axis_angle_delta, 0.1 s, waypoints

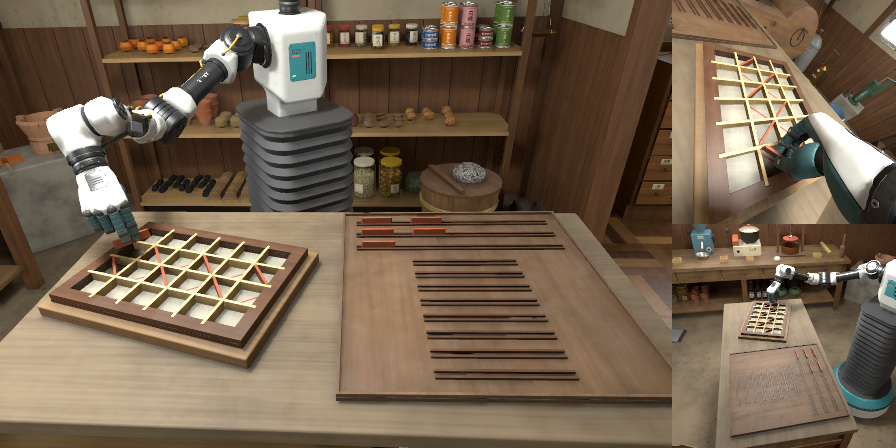R 527 -595 73, 0 14 -99, 100 2 0, 0, tips 15 39 125, 22 55 125, 5 54 124, -9 38 59, -21 38 55. Base. Camera 1410 -601 531, -77 40 -50, 48 88 -3

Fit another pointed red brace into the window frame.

position: 0.3 0.0 -0.2; rotation: -0.59 0.70 -0.41 0.4; gripper: 0.0; thumb: 0.0 1.4 -0.5; index: -0.1 -0.6 -0.2; middle: 0.0 -0.5 -0.2; ring: 0.0 0.0 0.0; little: 0.1 0.0 0.0
base: 0.1 0.0 0.1
